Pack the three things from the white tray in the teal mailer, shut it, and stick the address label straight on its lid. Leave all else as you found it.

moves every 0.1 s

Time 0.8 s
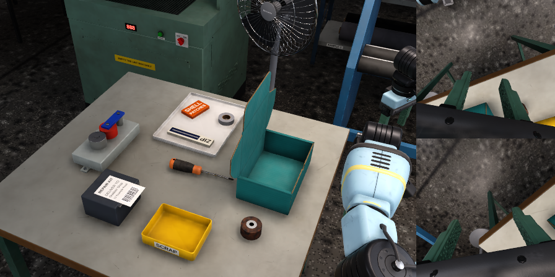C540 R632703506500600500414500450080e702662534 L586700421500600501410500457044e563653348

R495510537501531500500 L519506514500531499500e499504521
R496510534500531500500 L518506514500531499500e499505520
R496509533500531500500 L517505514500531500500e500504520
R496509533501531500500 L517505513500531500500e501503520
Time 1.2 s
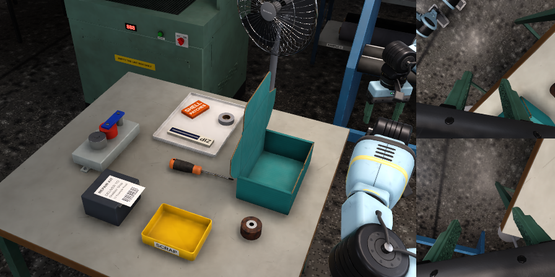C540 R629707522500600500400500495080e705664535 L593703428500600500400500503044e563655357

R496509532501530500500 L517505513500531500500
R496509531501530501500e500500500 L517505513500531500500
R496509531500531501500 L518506514500531500500
R496508532500531500500 L519506514500530500500
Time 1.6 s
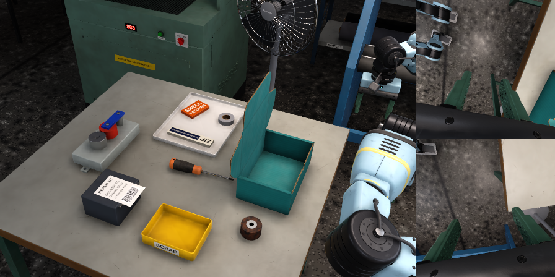C540 R628711536500600500409500541080e705665535 L601705434500600500412500548044e564657366

R496509532501531500500 L520506515500530500500
R496509533501530500500 L521507517500531499500e506505526
R496509534500530500500 L525508519500531499500e509504530
R495510537500531500500 L525508519500524500500e510503529
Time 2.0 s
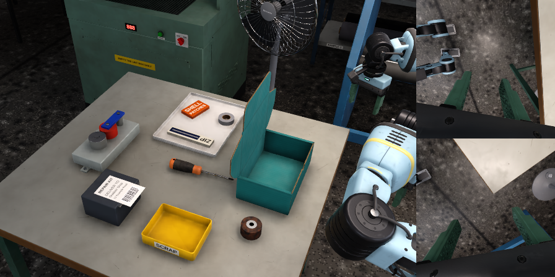C540 R626715550500600499438500578080e702666535 L611708441500600500443500582044e567659378

R495512540501531500500 L522507518500515500500
R495512544501529500500 L515504512500507500500
R494513549501527500500
R494512545501519500500 L501500500
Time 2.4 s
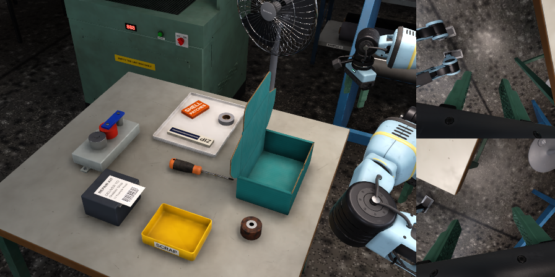C540 R623721570501600500476501597080e693669534 L616709446500600500451500587044e570660386

R495509534501509500500
R497505520501503501500
L500500500
R499500501
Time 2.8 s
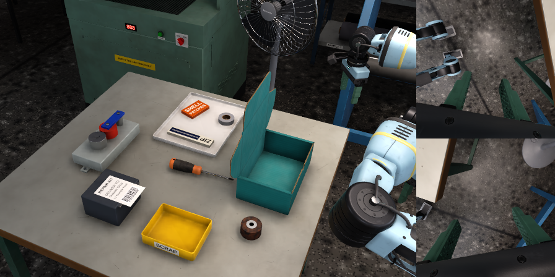C540 R622723577500600500481500598080e685671532 L616709446500600500451500587044e570660386

hold
R500500500
B501499502
B504495506
L500500500500501500500 B509491513
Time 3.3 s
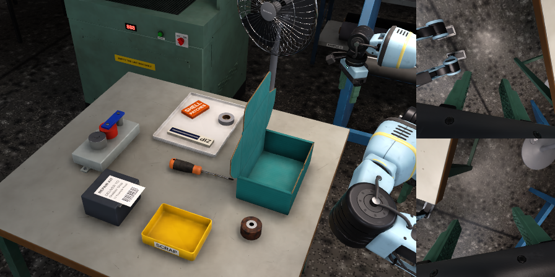C540 R620722578500600501480499598080e684671533 L615709446500600500450500586044e570660386

B514486519
L499501502500500500500 B518482525
B522478531
B526475536
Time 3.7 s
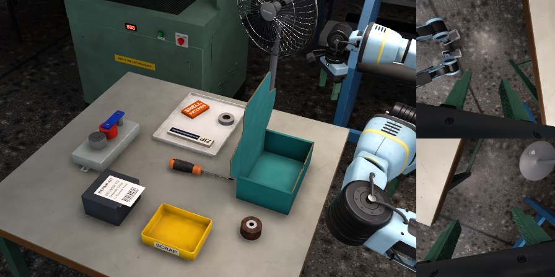C540 R602722583499600500471499596080e672671542 L609709451500600500443500582044e568660387

B529472540
B531470544
B534468547
B536466549
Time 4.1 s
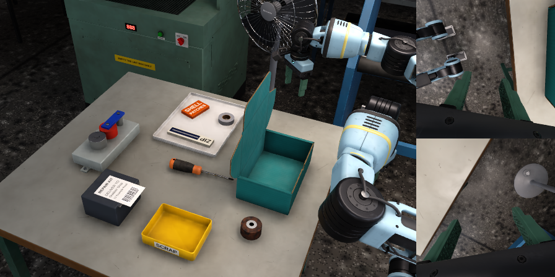C540 R572723588499600500459500591080e647671556 L596709458500600500432500574044e565660389

B537465551
B537465552
B537465551
B536465550
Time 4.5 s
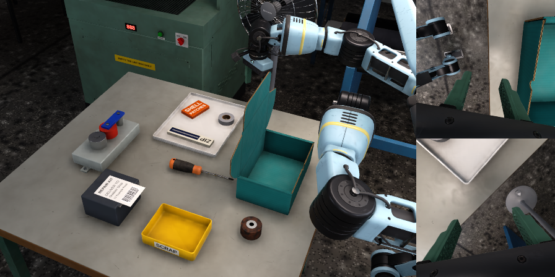C540 R537723588500600500445500583080e616671569 L581709464500600500422500562044e562660391

B535466549
B533468547
L500500499 B531471543
B528473539
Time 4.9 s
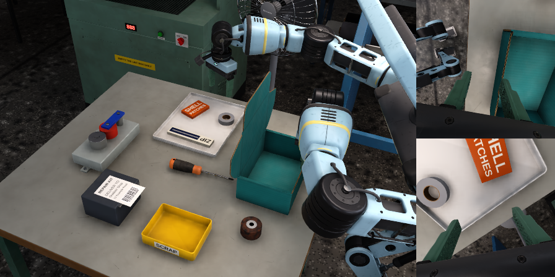C540 R506723584500600500434500575080e587671576 L568710467500600500414500551044e558660391

B524476534
B521479529
B517483524
B512488518
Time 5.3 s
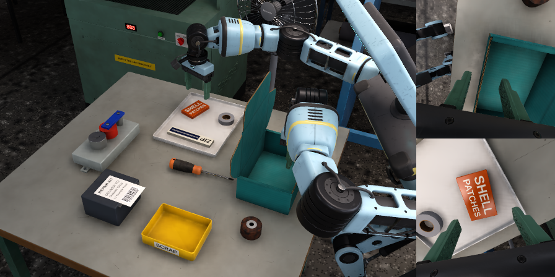C540 R488723579500600500428500569080e567671578 L559710468500600500410500543044e556660392

B508492512
hold
hold
hold
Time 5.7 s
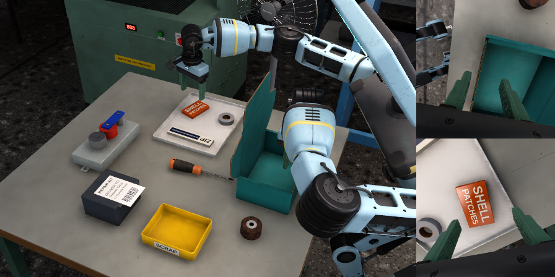C540 R485723578500600500427500568080e563671578 L558709467500600500409500542044e555660392

hold
hold
L500508499
L501515498
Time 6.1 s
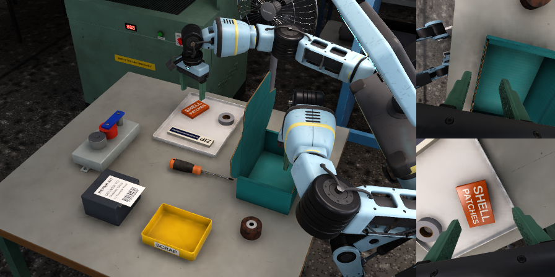C540 R485723578499600500427500568080e563671578 L558712467500600500409500542044e555661392

L502519497
L502520497
L501519498
L501515498
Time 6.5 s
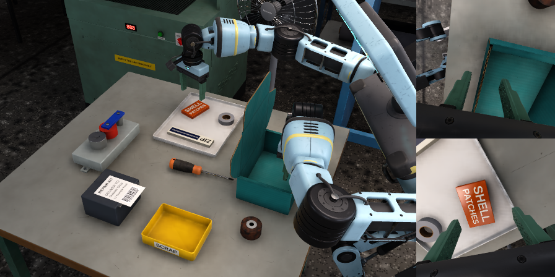C540 R485723578500600500427500568080e563671578 L559720466500600500409500542044e554666390

L501508499
hold
hold
L500500500500499500460
L500500500500499500460
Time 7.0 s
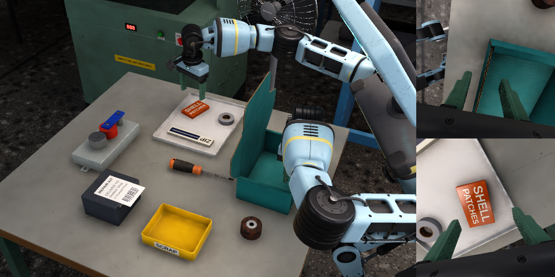C540 R485723578499600500427500568080e563671578 L559721466500600500409500541036e554667390

L500500500500500500460
L500500500500500500471
hold
hold
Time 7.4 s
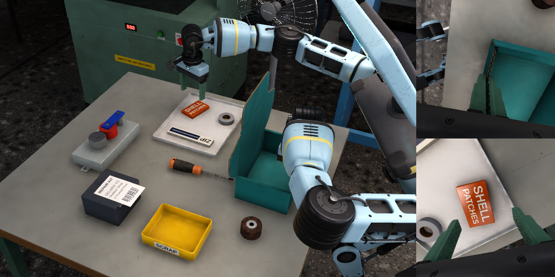C540 R485723578500600500427500568080e563671578 L559721466500600500409500541003e554667390

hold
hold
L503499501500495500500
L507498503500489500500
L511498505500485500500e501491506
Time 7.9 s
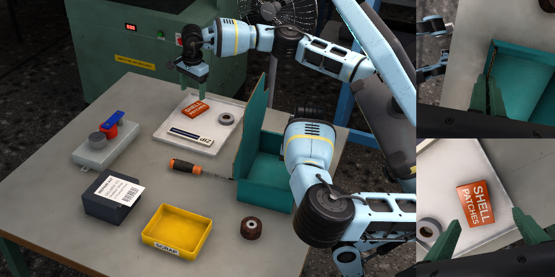C540 R485723578499600500427500568080e563671578 L561721467500600500405500531003e554667391

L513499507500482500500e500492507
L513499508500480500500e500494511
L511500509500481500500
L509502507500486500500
